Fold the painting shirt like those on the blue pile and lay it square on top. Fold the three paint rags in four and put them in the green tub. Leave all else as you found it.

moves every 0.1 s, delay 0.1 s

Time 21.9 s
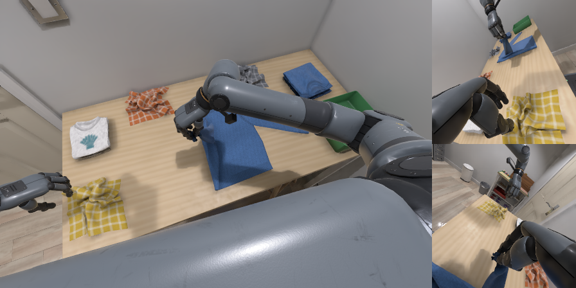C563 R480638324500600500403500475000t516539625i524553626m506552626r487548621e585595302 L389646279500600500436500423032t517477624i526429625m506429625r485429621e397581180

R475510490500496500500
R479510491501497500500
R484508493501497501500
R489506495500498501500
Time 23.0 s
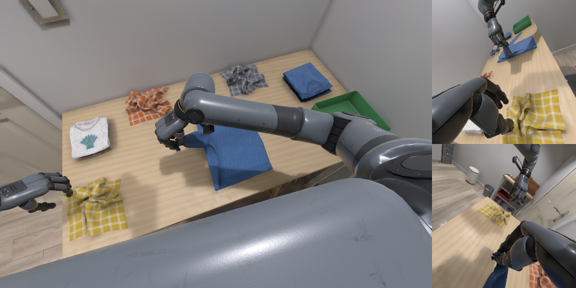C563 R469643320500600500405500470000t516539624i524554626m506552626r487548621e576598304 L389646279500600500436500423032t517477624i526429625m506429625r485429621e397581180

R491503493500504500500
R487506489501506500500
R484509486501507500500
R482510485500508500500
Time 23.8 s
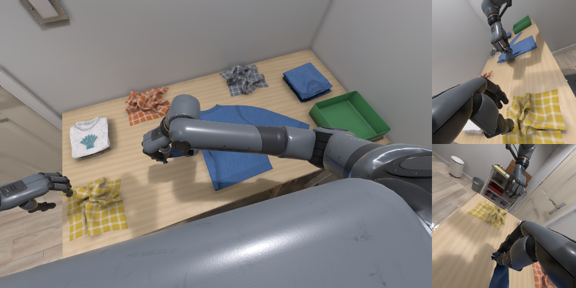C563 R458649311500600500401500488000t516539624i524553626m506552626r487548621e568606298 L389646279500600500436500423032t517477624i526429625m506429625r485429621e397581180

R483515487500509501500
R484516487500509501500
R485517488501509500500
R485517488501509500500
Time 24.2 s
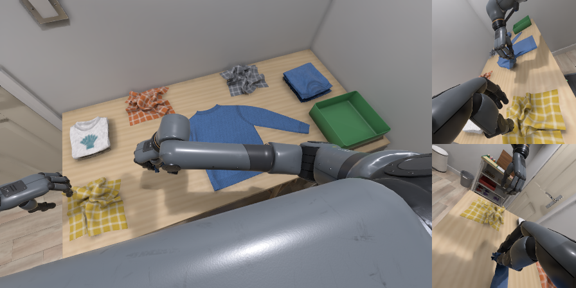C563 R450656305500600500400500504000t516539624i524553626m506552626r487548621e560613290 L389646279500600500436500423032t517477624i526429625m506429625r485429621e397581180

R486517489501508501500
R489514491501507501500
R493511494500505500500
R497506497
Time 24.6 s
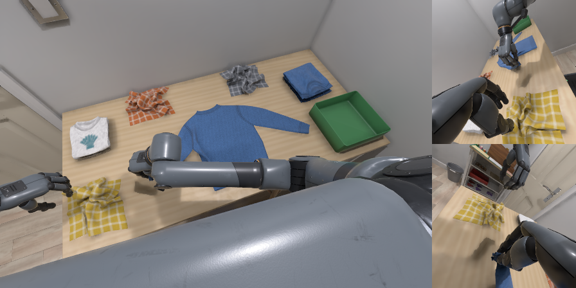C563 R445662302500600501401500514000t516539624i524553626m506552626r487548621e556616285 L389646279500600500436500423032t517477624i526429625m506429625r485429621e397581180

hold
hold
R500500500
hold
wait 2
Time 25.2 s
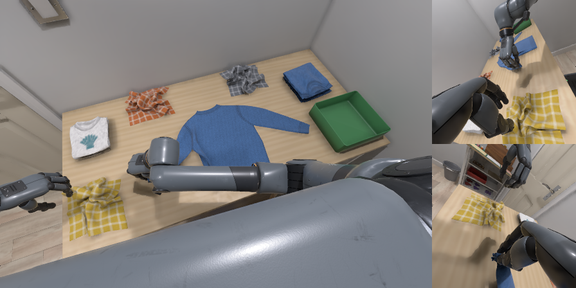C563 R444664301500600500401500516000t516539624i524553626m506553626r487548621e555616284 L389646279500600500436500423032t517477624i526429625m506429625r485429621e397581180

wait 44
R502497503500502500500
R504494505500503500500
R505491507500504500500
R507488510500504500500
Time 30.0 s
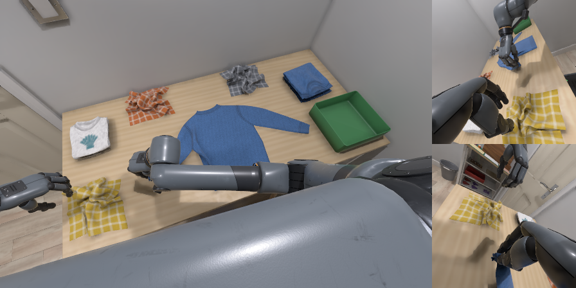C563 R445661303500600500402500520000t516539624i524553626m506553626r487548621e556616284 L389646279500600500436500423032t517477624i526429625m506429625r485429621e397581180

R509486512500505500500
R511484514500507501500
R513483516500508500500
R514482516500508500500
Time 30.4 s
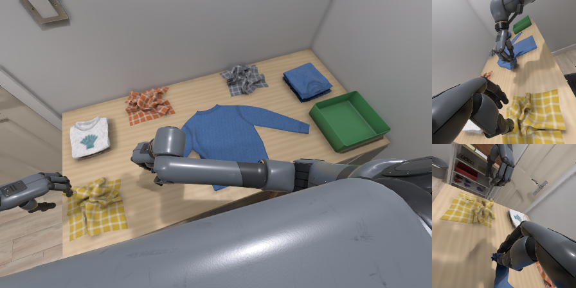C563 R449656308500600500404500528000t516539624i524553626m506553626r487548621e559616284 L389646279500600500436500423032t517477624i526429625m506429625r485429621e397581180

R516482518500508500500
R517483519500509500500
R518483519500509500500
R519483520500509500500
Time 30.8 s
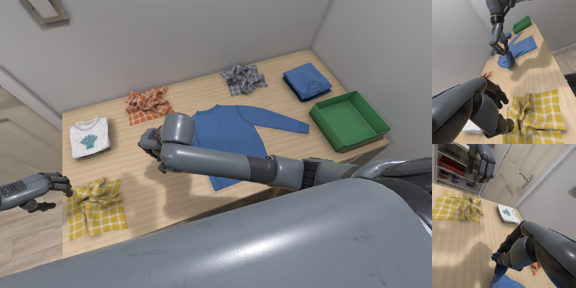C563 R457647317499600500409500541000t516539624i524553626m506553626r487548621e564615284 L389646279500600500436500423032t517477624i526429625m506429625r485429621e397581180

R519484520500508500500
R520485520500508500500
R522486520500509500500
R522487520501509500500
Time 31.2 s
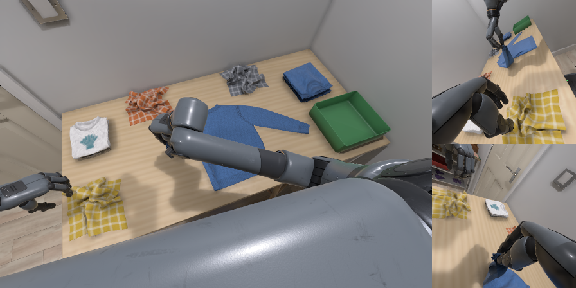C563 R465641324499600500414499551000t516539624i524553626m506553626r487548621e568615284 L389646279500600500436500423032t517477624i526429625m506429625r485429621e397581180

R522489520500508499500
R523490520500508499500
R525491519500509500500
R526493519500509500500
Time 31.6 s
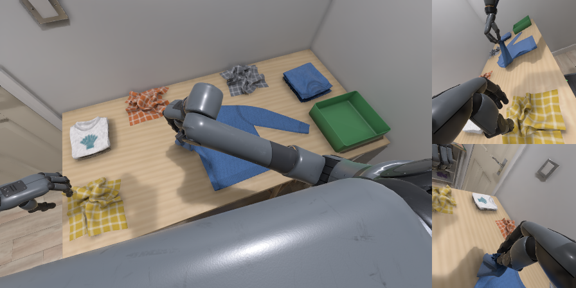C563 R476636334499600500422500563000t516539624i524553626m506553626r487548621e574613283 L389646279500600500436500423032t517477624i526429625m506429625r485429621e397581180

R526494519500508500500
R526494518500508500500
R527496517500508500500
R527497517500508500500
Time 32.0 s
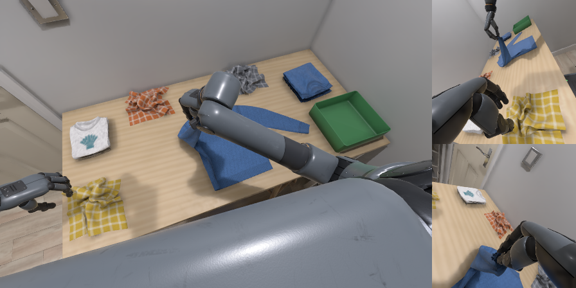C563 R486634341499600500430500571000t516539624i524553626m506553626r487548621e578612283 L389646279500600500436500423032t517477624i526429625m506429625r485429621e397581180

R527501516500508500500
R527504514500506499500
R527509513500505499500
R526513513501505500500
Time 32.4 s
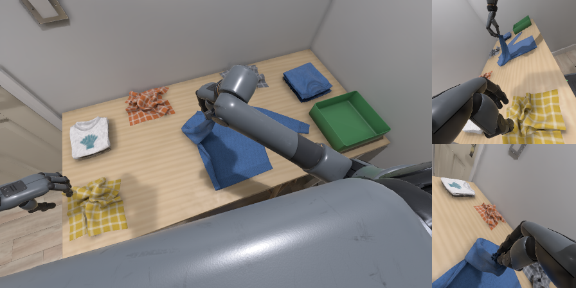C563 R499636348500600500438500578000t515539624i524553626m506553626r487548621e585611279 L389646279500600500436500423032t517477624i526429625m506429625r485429621e397581180

R526517512501506500500
R526518511500505500500
R526519511500505500500
R525518511500504500500
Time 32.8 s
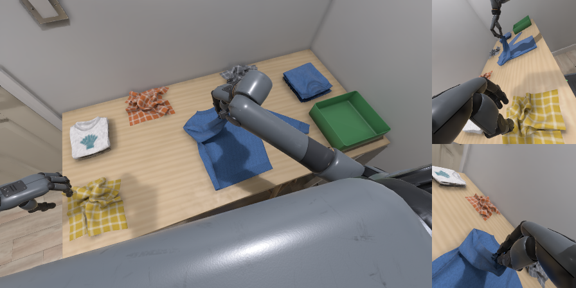C563 R510644353500600500444500583000t515539624i524553626m506553626r487548621e590610274 L389646279500600500436500423032t517477624i526429625m506429625r485429621e397581180

R524518510500503500500
R522517509500503500500
R520517508501503500500
R518516507
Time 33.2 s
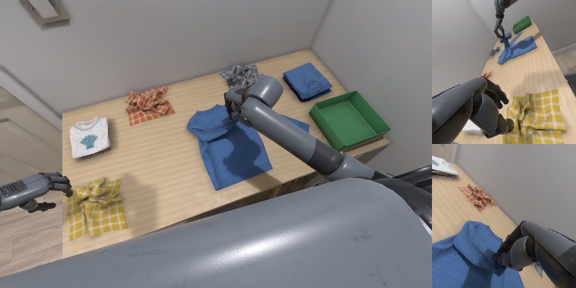C563 R519650357499600500447500585000t515539624i524553626m506553626r487548621e592609272 L389646279500600500436500423032t517477624i526429625m506429625r485429621e397581180

R515514505500502500500
R513512504
R509510503
R507507503
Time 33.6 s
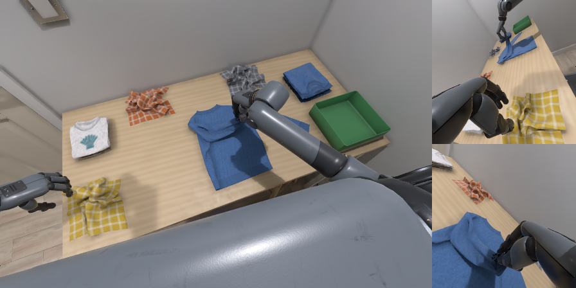C563 R525657359499600500449500586000t515539624i524553626m506553626r487548621e594609269 L389646279500600500436500423032t517477624i526429625m506429625r485429621e397581180

R504504502500501500500
hold
hold
hold
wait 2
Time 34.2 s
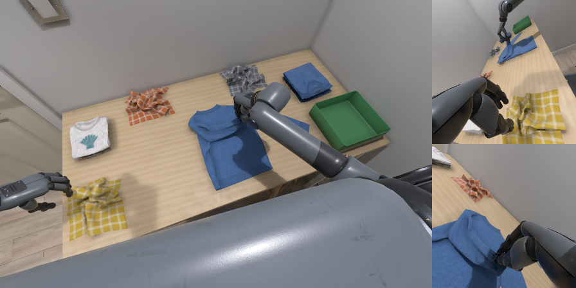C563 R526658360499600500450500587000t515539624i524553626m506553626r487548621e594609269 L389646279500600500436500423032t517477624i526429625m506429625r485429621e397581180

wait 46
R504501500
R509502500
R513504500
R515505501
R516506501
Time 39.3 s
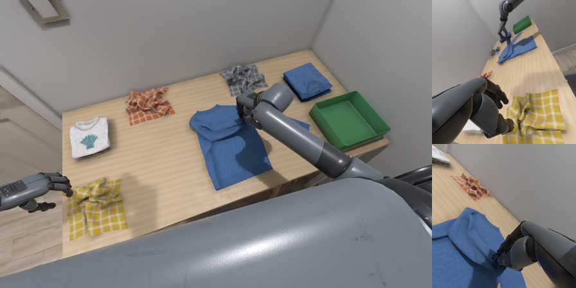C563 R530659360499600500450500587000t515539624i524553626m506553626r487548621e597608268 L389646279500600500436500423032t517477624i526429625m506429625r485429621e397581180

R516505501500499499500
R515504501
R515504501
R514504500
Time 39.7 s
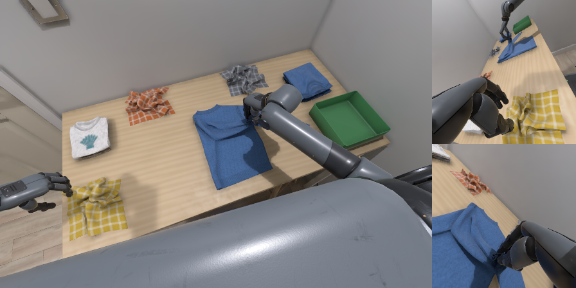C563 R537661360500600500449500586000t515539624i524553626m506553626r487548621e600605266 L389646279500600500436500423032t517477624i526429625m506429625r485429621e397581180

R511504500
hold
hold
hold
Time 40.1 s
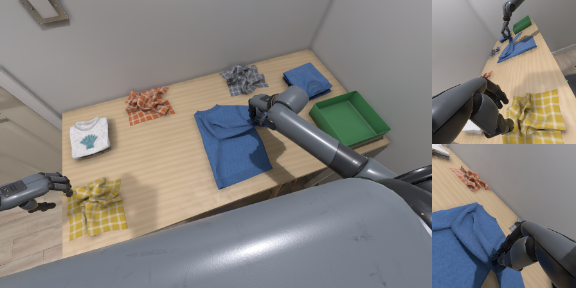C563 R540662360500600500449500586000t515539624i524553626m506553626r487548621e601605266 L389646279500600500436500423032t517477624i526429625m506429625r485429621e396581180

hold
hold
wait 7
R499498499500499500500
R498495497500497500500
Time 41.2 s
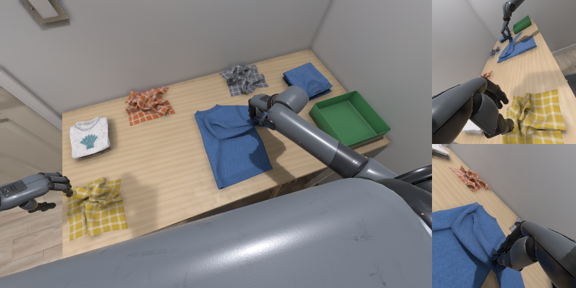C563 R540662360500600500449500586000t515539624i524553626m506553626r487548621e601604266 L389646279500600500436500423032t517477624i526429625m506429625r485429621e397581180

R496493495500495500500
R495491494500494500500
R493489493500493500500
R492488491500492500500
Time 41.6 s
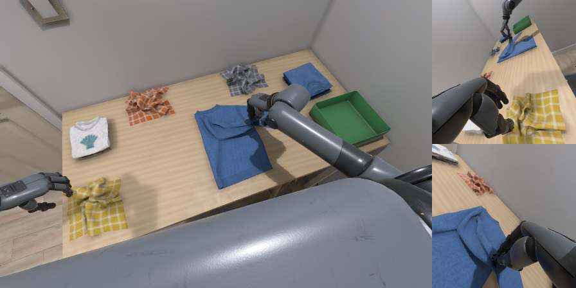C563 R538659358500600500443500582000t515539624i524553626m506553626r487548621e603603266 L389646279500600500436500423032t517477624i526429625m506429625r485429621e397581180

R491489490499491500500
R491489489499490500500
R490490489500489501500
R490493488500489501500
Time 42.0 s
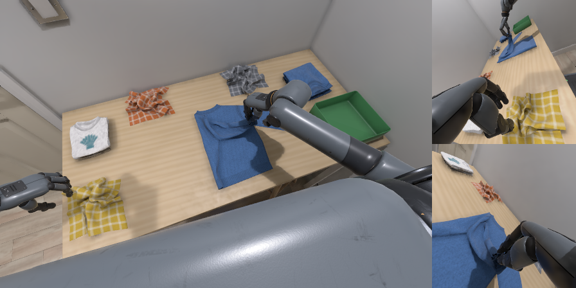C563 R534654354500600500432500573000t515539624i524553626m506553626r487548621e606599268 L389646279500600500436500423032t517477624i526429625m506429625r485429621e397581180

R490496488499489500500
R490498487499489500500
R491500487500489500500
R490502486500489500500
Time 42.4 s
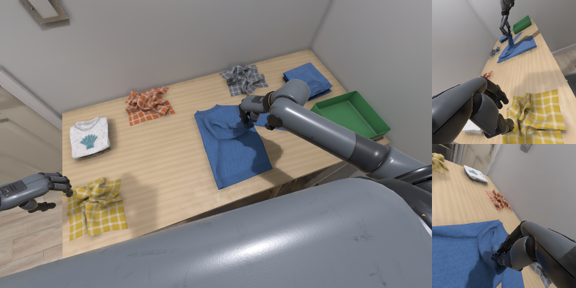C563 R530653348500600500420500561000t515539624i524553626m506553626r487548621e609596269 L389646279500600500436500423032t517477624i526429625m506429625r485429621e397581180

R490502486500489500500
R491503485499489500500
R491504485499488500500
R490505485500488500500
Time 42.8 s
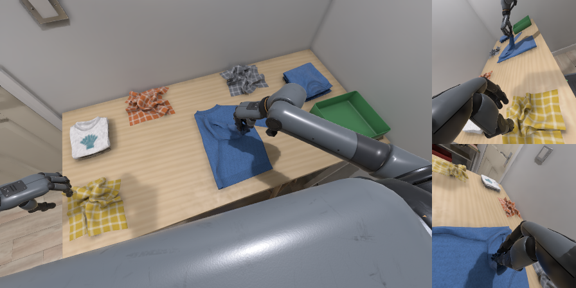C563 R525654341500600500410500544000t515539624i524553626m506553626r487548621e610593271 L389646279500600500436500423032t517477624i526429625m506429625r485429621e397581180

R490505485500489500500
R491505485500489500500
R492506484499489500500
R492507484499489500500
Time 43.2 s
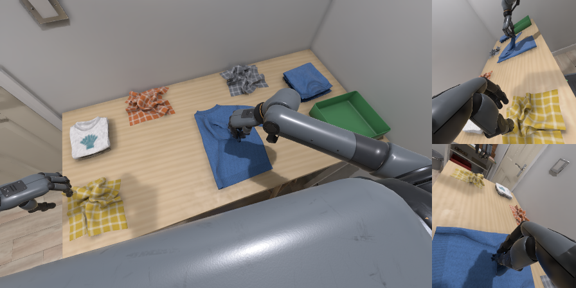C563 R521656334500600500404500528000t515539624i524553626m506553626r487548621e611592273 L389646279500600500436500423032t517477624i526429625m506429625r485429621e397581180

R492508484500489500500
R492508485500489501500
R492511484499489501500
R492513484500489500500
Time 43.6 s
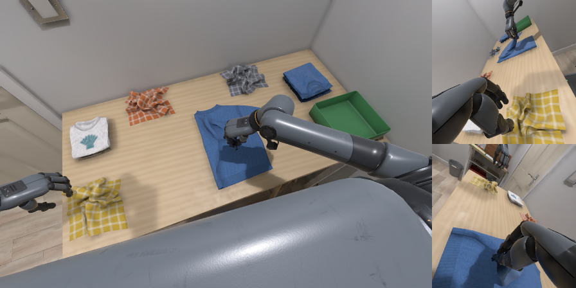C563 R517660328500600500401500512000t515539624i524553626m506553626r487548621e610592274 L389646279500600500436500423032t517477624i526429625m506429625r485429621e397581180

R492515484500489500500
R492516483500489500500
R494517484500489500500
R495518486500489500500
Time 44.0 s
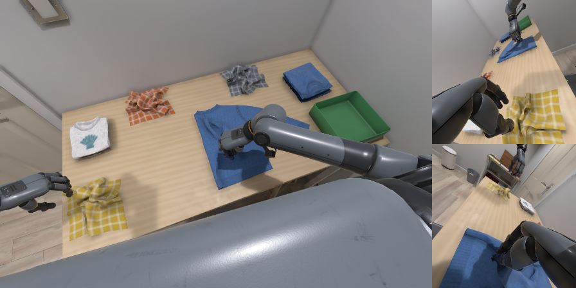C563 R514666321500600500400500498000t515539624i524553626m506553626r487548621e608594275 L389646279500600500436500423032t517477624i526429625m506429625r485429621e397581180

R496518488499490500500
R497518489499492500500
R498517491500493500500
R499516493501494500500
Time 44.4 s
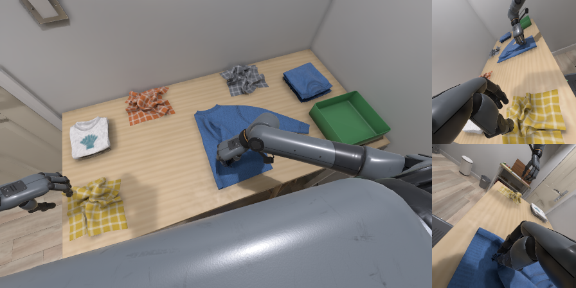C563 R513675316500600500402500483000t515539624i524553626m506553626r487548621e605596277 L389646279500600500436500423032t517477624i526429625m506429625r485429621e397581180

R499513495500495500500
R500509496500497500500
hold
R501502499
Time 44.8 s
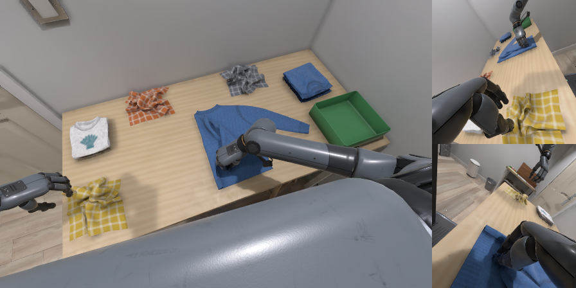C563 R512679314500600500403500478000t515539624i524553626m506553626r487548621e604598277 L389646279500600500436500423032t517477624i526429625m506429625r485429621e397581180

R500500500
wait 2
R500500500
hold
Rt505527488i499485493m500492495r500502501
Rt503509496i500499498m500504498r499508501
Rt502487499i501514500m500515499r498519501
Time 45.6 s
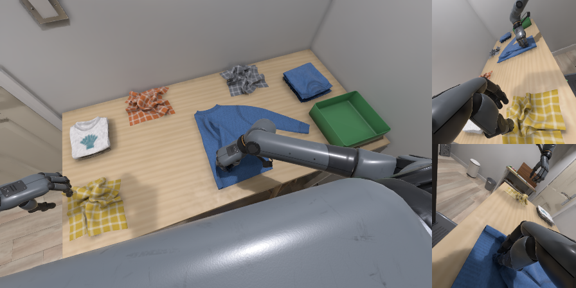C563 R512679314500600500402500478000t515539624i524553626m506553626r487548621e604598277 L389646279500600500436500423032t517477624i526429625m506429625r485429621e397581180

Rt502480500i502521499m500519499r498521500
Rt501475500i502522499m500517499
Rt500485500i501512499m500511500r499508499
Rt500495500i500503500m500504500r499506500
